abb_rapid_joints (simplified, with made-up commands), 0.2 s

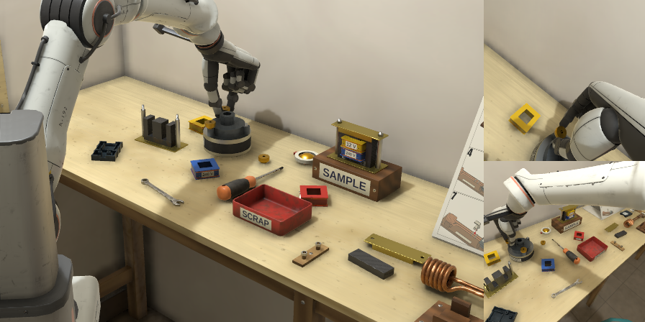R joints 30 31 79 -23 40 10, 711 -376 86, 1 1 -100, 74 -67 0, 10, tips 21 46 176, 22 90 179, 10 63 90, -14 59 80, -31 59 72. Torso joints 371. Base. Camera -1066 -263 799, 90 -8 -43, -8 -100 1
MoveAbsJ [29.6,30.5,78.7,-22.7,40.1,10.3], v10, fine, tool0;
g_MoveTo 9.8;
Set_thumb [21.3,45.6,176.3];
Set_index [22.4,90.2,178.6];
Set_middle [9.6,63.3,90.0];
Set_ring [-14.0,59.5,80.1];
Set_little [-31.1,59.2,72.4];
Set_torso [370.9];
Set_base [0.0,0.0,0.0];

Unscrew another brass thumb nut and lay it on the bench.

MoveAbsJ [26.8,31.5,77.1,-37.3,46.5,30.8], v300, fine, tool0;
g_MoveTo 12.6;
Set_thumb [22.3,42.6,176.3];
Set_index [22.5,90.8,178.4];
Set_middle [9.6,63.1,90.3];
Set_ring [-14.8,60.0,80.3];
Set_little [-30.3,58.8,72.8];
Set_base [0.1,-0.1,0.0];
